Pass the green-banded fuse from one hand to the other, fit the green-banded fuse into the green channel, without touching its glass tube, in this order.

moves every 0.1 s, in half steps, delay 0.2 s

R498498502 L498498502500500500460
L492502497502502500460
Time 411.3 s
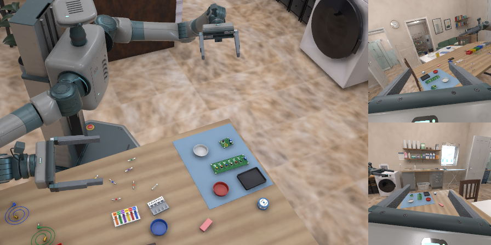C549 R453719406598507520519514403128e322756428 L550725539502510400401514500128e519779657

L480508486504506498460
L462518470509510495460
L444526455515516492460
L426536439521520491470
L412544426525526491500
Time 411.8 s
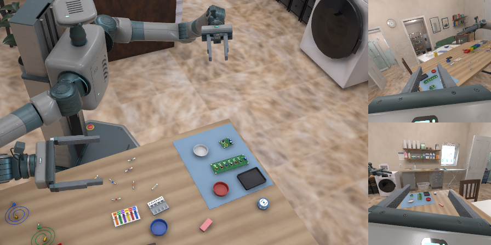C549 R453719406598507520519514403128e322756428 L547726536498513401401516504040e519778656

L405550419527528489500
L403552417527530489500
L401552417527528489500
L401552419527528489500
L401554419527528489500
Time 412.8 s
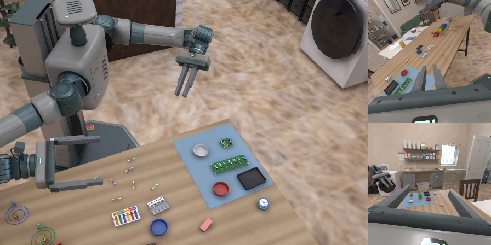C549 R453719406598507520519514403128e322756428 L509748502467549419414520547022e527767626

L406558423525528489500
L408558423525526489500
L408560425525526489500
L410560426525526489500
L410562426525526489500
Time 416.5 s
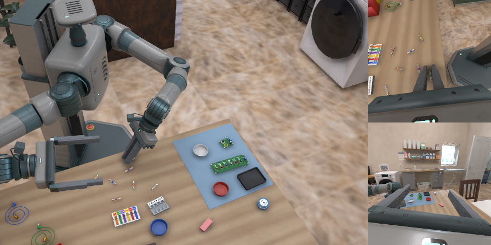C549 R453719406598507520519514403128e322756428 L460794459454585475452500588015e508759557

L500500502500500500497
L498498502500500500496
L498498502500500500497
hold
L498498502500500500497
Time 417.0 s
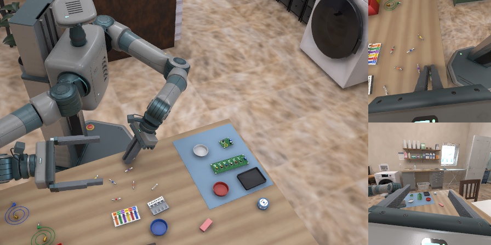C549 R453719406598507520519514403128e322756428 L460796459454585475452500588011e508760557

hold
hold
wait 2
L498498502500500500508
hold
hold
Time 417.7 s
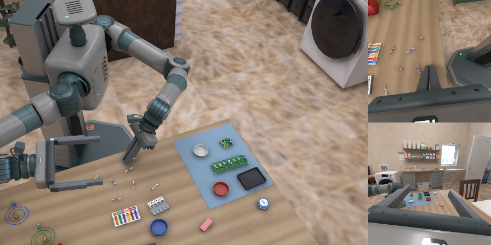C549 R453719406598507520519514403128e322756428 L460796459454585475452500588005e508760557

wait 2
R498494502 L498496502
R498488502e502494498 L498490502e498496498
R498478502e502484498 L498480502e498486498
R499468504e502472500 L498468502e498474498
R499456504e502460500 L498456502e496460497
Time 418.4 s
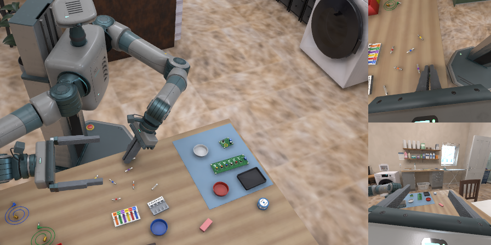C549 R453718406598507520519514403128e322755428 L460795459454585475452500588005e508760557

R499446504e502450498 L498446502e496448497
R498436502e502442498 L498436502e496440497
R498428502e503436496 L498428502e498434496
R498436502e504444498 L498436502e496442497
R498440502e502446498 L500440502e498444496
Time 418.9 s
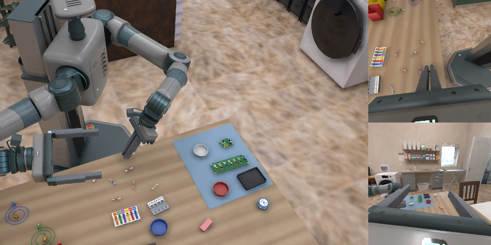C549 R453709406598507520519514403128e322747428 L460786459454585475452500588005e508751557

R498446502e502452498 L500448502e498452498
R498446502e502450498 L500446502e498448496
R499446504e502452498 L498446502e498450498
R499448504e500452500 L498448502e496448499
R497444504e500448500 L498446502e498448496
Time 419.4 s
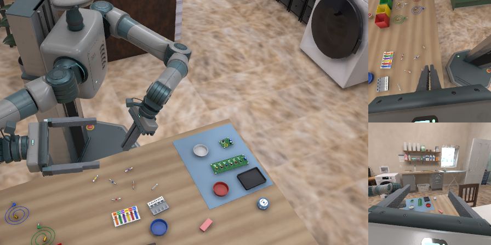C549 R453697406598507520519514403128e323735428 L460774459454585475452500588005e508739557

R496448502e500452500 L498450502e498452498
R498446502e502452498 L498446502e496448497
R498444502e502450498 L498442502e496446497
R498440502e502444498 L498440502e496442497
R499440504e502442498 L498440502e498442498
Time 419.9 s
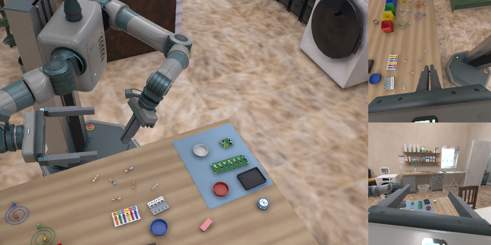C549 R453687406598507520519514403128e323724428 L460764459454585475452500588005e508729557

R499444504e502446500 L498444502e498446498
R499442504e502446498 L498442502e498444498
R498442502e502446498 L498442502e498444498
R498442502e502448498 L498444502e496444497
R498440502e502446498 L498442502e496444497
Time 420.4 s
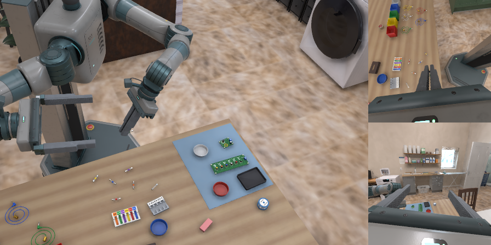C549 R453676406598507520519514403128e323713428 L460753459454585475452500588005e508717557

R499440504e502444498 L498440502e496442497
R497438504e502442498 L498438502e496442497
R497440504e502444500 L498440502e498442498
R496444502e500448500 L498446502e498446498
R498454502e500452500 L498454502e498452498
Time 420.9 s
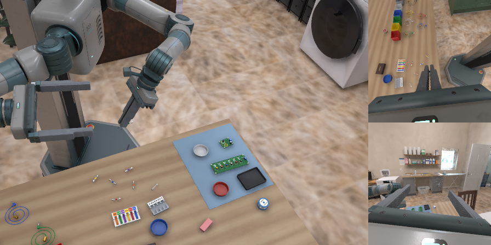C549 R453664406598507520519514403128e323701428 L460741459454585475452500588005e508705557

R498464502e500462500 L498464502e498462498
R498476502e502476500 L498476502e498476498
hold
hold
hold
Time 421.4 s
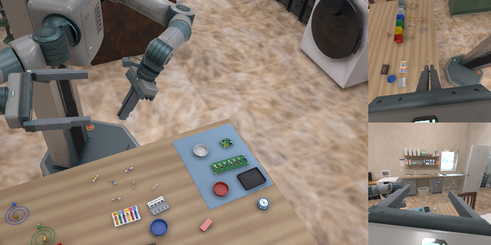C549 R453654406598507520519514403128e322691428 L460731459454585475452500588005e508696557

R506508503500502498460 L504498500500494504500
R517524504501506496460 L511502495503488510500
R531550502505510493460 L523508487506476517500
R542570501507512491460 L532512482509466525500
R556590499509516491460 L541516475510456531500
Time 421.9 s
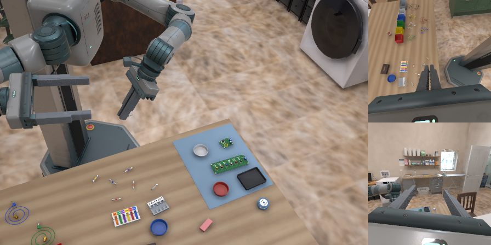C549 R453655406598507520519514403093e322691429 L461731459453585475451499587005e508696557

R564604500509518491472 L549518472513450537500
R569612502511522493500 L553522469513446539500
R569614506513522494500 L555522469515444540500
R571616507516522498500 L555522469515444538500
R571618507516522500500 L557522469515444538500
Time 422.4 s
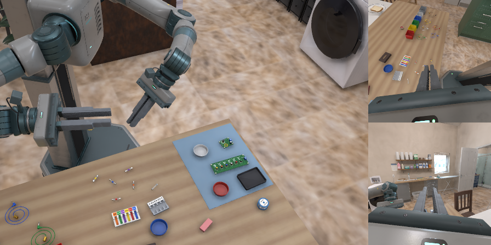C549 R466674405600499508508520402019e322699429 L470735453444575465429478567005e509704560

R572620509519522504500 L559522469513444539500
R572618511519524506500 L559524469513444541500
R572618515522524511500 L559524471513444541500
R573618517524524517500 L557524471515444540500
R571616519529522525500 L559524471515444538500
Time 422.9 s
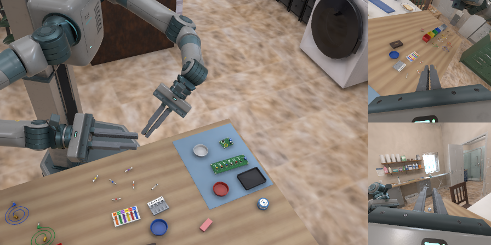C549 R481699406600498493493532405019e330697422 L482740446441563449419450532005e510713564

R567612524532520528500 L559524471515444538500
R560600527532518532500 L559524473515444538500
R550588530531514537500 L557526473513444541500
R542572533531512538500 L559526473513444539500
R534562534531508538500 L559526473515444538500
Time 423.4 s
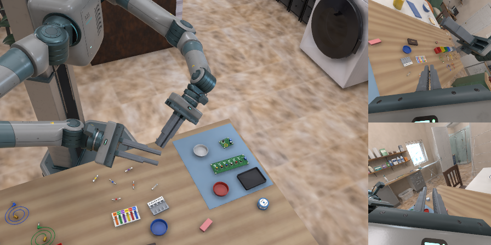C549 R496723410596517479474547416019e353684406 L495746440448553433432427495005e510720567

R528552535531506538500 L559526475515444538500
R525544535531504538500 L559526475515444540500
R521538538531502540500 L557526475515444540500
R519534540529500541500 L557524475515444538500
R515532540529498541500 L551522476512450535500
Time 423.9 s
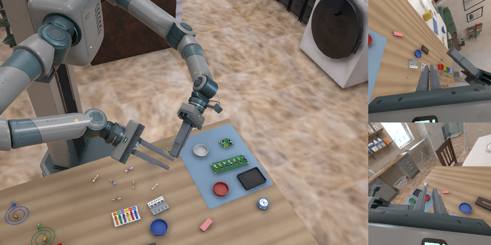C549 R504735416588544479456554428019e370682399 L506751434461548421460414467005e510724570

R515530542529498539500 L546518478512456531500
R513528543527496537500 L534514484509464525500
R513528543524496531500 L525510489508472517500
R515528538519496524500 L518506496503482512500
R514528533512498517500 L510504499503490506500
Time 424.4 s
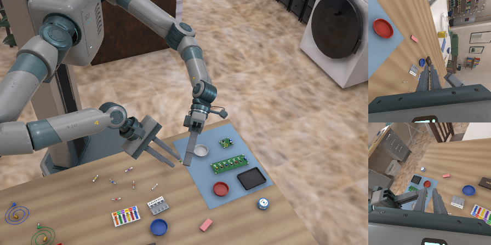C549 R508743424569572493440552440019e384687396 L518757428479548415501413451005e509723568

R513524523507498511500
R508516515
R505508507 L498496502500498500500
hold
hold
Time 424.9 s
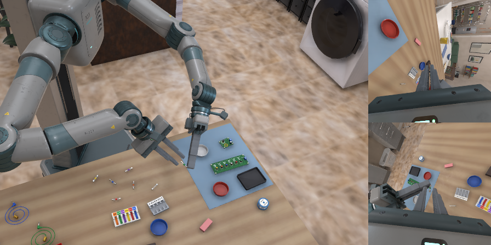C549 R511749430560580501434550443019e393692395 L521758427484549414510415449005e509722568

R498498502
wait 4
R497494504
hold
R497494504
hold
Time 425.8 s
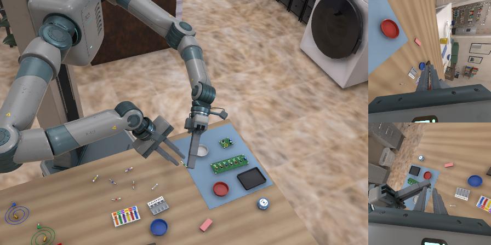C549 R512750430559580501434550443019e394692395 L521758427485549414511415449005e509721568

hold
R500504502500500498493
R504510501
R508516499e508502497
R510516501500498498500e512500499 Le491508491
R510514501
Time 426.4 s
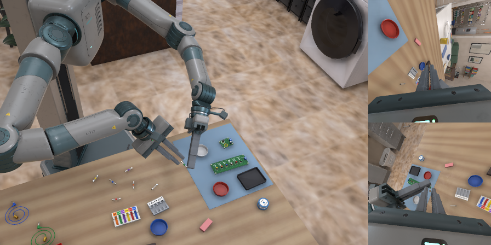C549 R512750430560580501434550443012e394692395 L521758427485549414511415449005e509721568

R506510501
hold
R500500502
hold
hold
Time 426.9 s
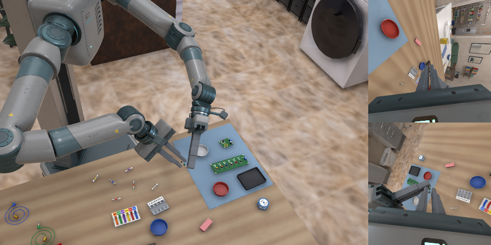C549 R514753430561580502435551443012e395692395 L521758427485549414511415449005e509722568

hold
R498498502
hold
hold
R500498502
R500498500
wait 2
R498498502
hold
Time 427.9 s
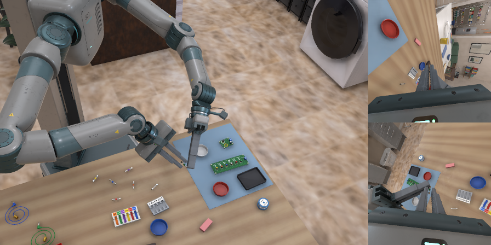C549 R514754429561580502435551443012e395693395 L521758427485549414511415449005e509722568

hold
R498498502500500500497
hold
R498498502500500500497
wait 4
R498496502498500500508
hold
hold
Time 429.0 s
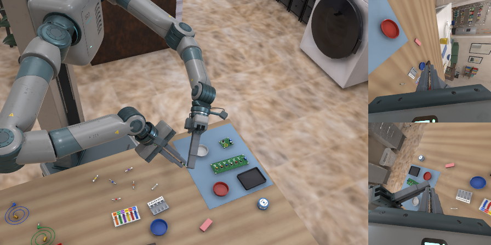C549 R514754429560580502435551443005e395693395 L521758427485549414511415449005e509722568

hold
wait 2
L497498504500500500510
L497498504500500500508
hold
L498496502
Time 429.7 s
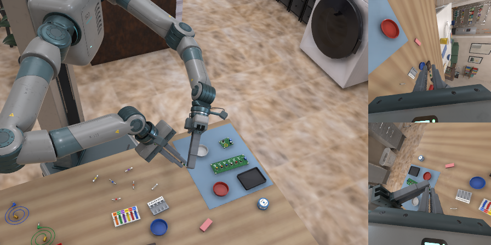C549 R514754429560580501435550443006e396693395 L521758427485549414511415449015e509722568

L501496506
L505492511
R496500500 L513488527
R490502497498502500500 L522482546
R478508487494506503500 L526478567500500500526
R463514476489510505500 L525474588
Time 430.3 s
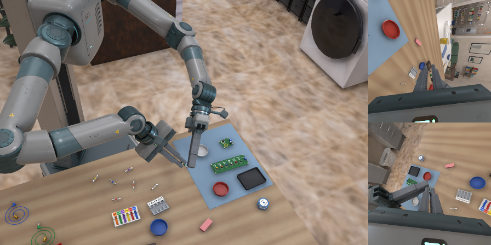C549 R514754429560580502435550443006e396693395 L522757429485549414511415449013e510722569

R445522460481516510500 L518472600
R427532447475520513500 L511474609
R414540438472524516500 L505478606
R407544433470526516500 L500482597
R403548433470526518500 L498486579
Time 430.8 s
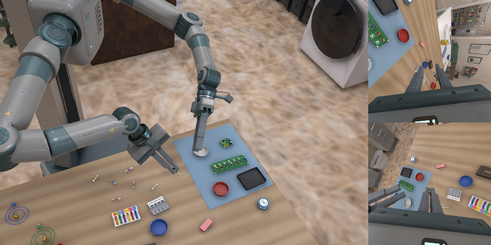C549 R508757424557582492430544443006e391691395 L526754443485549414511415449039e518720587

R401550434470526518500 L495490559
R401554436470526518500 L495492539
R402558438470526518500
R402562442470526516500
R403566449470524516500
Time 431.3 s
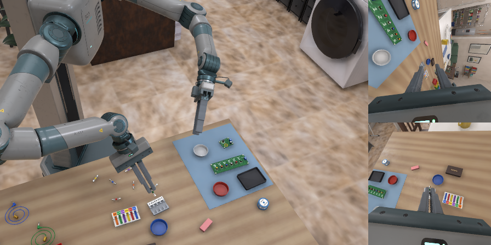C549 R487768409542583464415522451006e385689396 L527751461485549414511415449039e522720603

R411570463473522513500 L498498502
R422568475479518513500
R438560489485514510500
R456548499
R470536506494504503500
